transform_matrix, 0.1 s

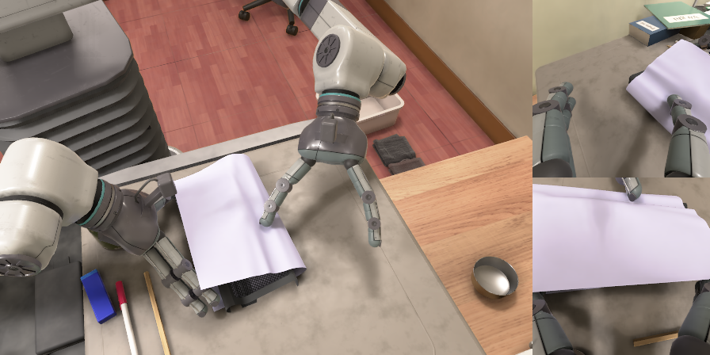R 555 86 40, 22 54 -81, 97 -21 12, 126, tips 0 -102 125, 12 102 129, -12 103 129. L 645 236 84, 60 -60 -53, -74 -67 -8, 126, tips 0 75 145, 12 -74 147, -12 -74 147. Camera 875 51 571, -55 27 -79, 51 86 -7
right matrix: 0.102 0.970 0.220 0.555 0.816 -0.208 0.540 0.086 0.569 0.124 -0.813 0.040; gripper: 0.126; thumb: 0.000 -0.102 0.125; index: 0.012 0.102 0.129; middle: -0.012 0.103 0.129
left matrix: 0.304 -0.738 0.602 0.645 -0.442 -0.669 -0.597 0.236 0.844 -0.084 -0.530 0.084; gripper: 0.126; thumb: 0.000 0.075 0.145; index: 0.012 -0.074 0.147; middle: -0.012 -0.074 0.147

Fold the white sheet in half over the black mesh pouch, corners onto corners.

right matrix: 0.127 0.965 0.228 0.555 0.827 -0.230 0.513 0.083 0.548 0.123 -0.827 0.036; thumb: 0.000 -0.100 0.127; middle: -0.012 0.102 0.129
left matrix: 0.305 -0.738 0.602 0.646 -0.442 -0.670 -0.597 0.236 0.844 -0.084 -0.530 0.084; thumb: 0.000 0.076 0.146; middle: -0.012 -0.073 0.147
